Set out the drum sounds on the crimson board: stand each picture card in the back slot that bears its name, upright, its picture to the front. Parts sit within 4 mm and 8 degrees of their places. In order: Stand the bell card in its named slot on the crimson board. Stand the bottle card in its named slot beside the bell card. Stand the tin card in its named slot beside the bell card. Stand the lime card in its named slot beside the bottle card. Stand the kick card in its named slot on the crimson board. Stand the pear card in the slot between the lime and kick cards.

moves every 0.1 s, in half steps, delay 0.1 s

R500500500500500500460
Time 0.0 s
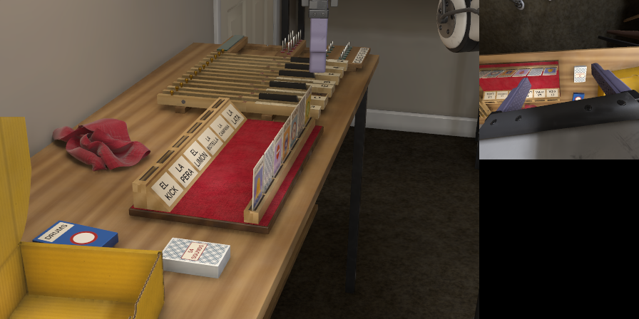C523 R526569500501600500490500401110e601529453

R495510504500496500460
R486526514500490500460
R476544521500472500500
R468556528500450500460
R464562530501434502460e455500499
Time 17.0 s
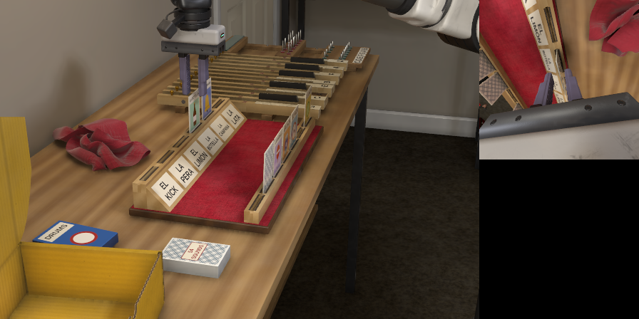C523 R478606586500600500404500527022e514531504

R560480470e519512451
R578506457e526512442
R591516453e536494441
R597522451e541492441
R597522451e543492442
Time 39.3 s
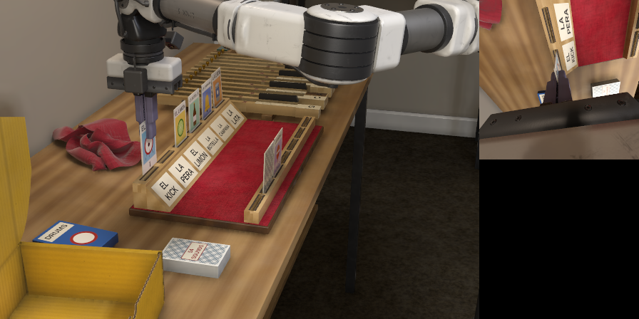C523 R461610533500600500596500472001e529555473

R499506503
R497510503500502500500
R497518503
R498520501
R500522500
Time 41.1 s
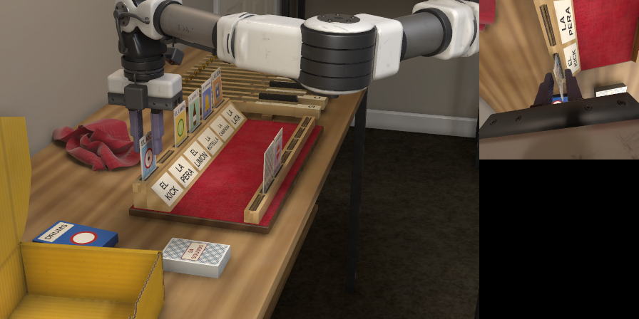C523 R461617533500600500596500472022e529559473

hold
R500478500e497494503
R503452501e497486503
R507432502e504470499
R519432500e509464495
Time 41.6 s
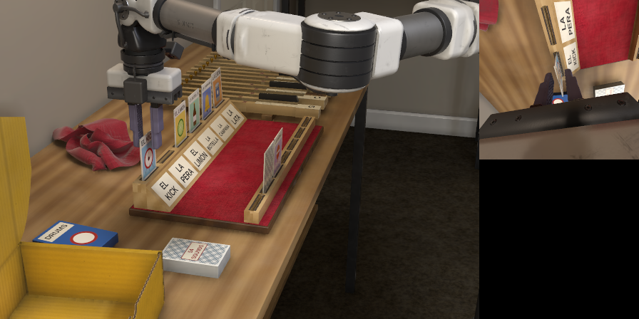C523 R461611533500600500596500472022e529556473

R544454499e523476481
R568482501e537490468
R592506501e547504460
R604518501
R611522501
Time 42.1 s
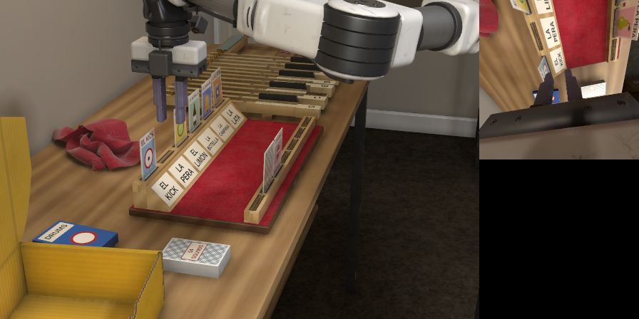C523 R476604533500600500596500472022e538554465

R611522501
R611522501
R609522502
R594520501499498498500
R572514500
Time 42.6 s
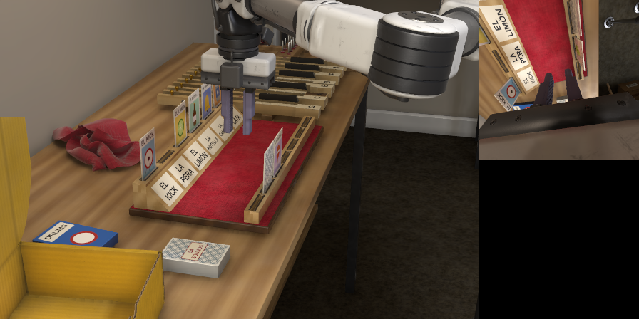C523 R503609533499600500596501472022e553556456

R540508501
R515504501
hold
hold
hold
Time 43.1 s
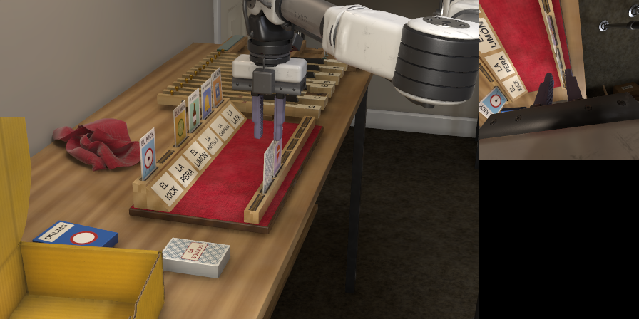C523 R510611533500600500596500473022e555556455

R500514500500502500500
R500528500
R500544500
R500550500e499532498
R500544500
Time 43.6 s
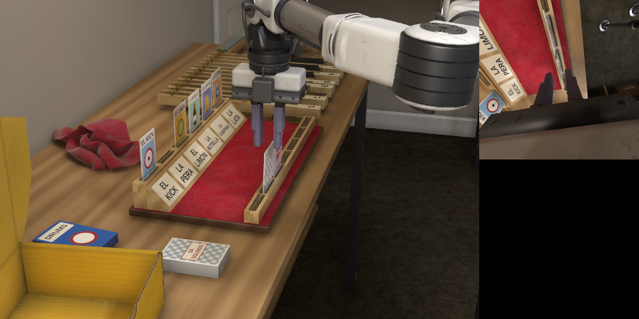C523 R510617533500600500596500472022e555560455

R500530500
R500516500
hold
hold
R500498500500500500478
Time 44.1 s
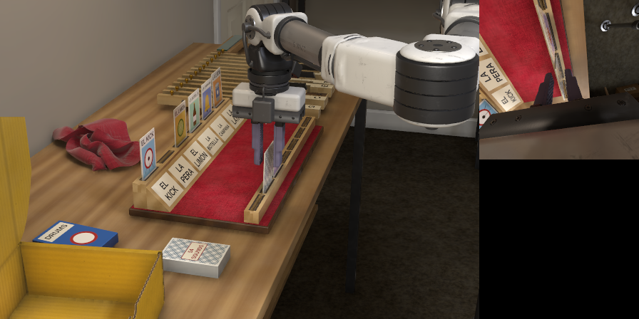C523 R511623534500600500596500472022e555563455

hold
hold
hold
hold
hold
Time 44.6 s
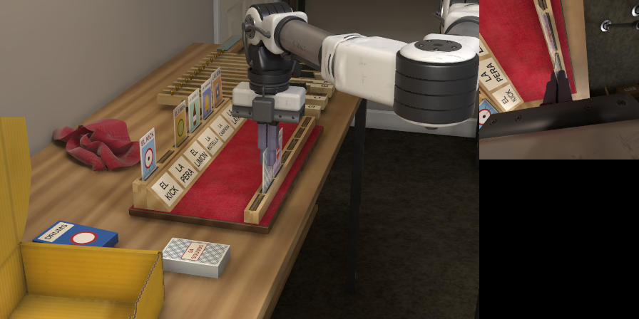C523 R511622534500600500596500472001e555563455

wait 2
R500480500
R498458501
R492436503
R481430507500496500500
R462444511500478500500
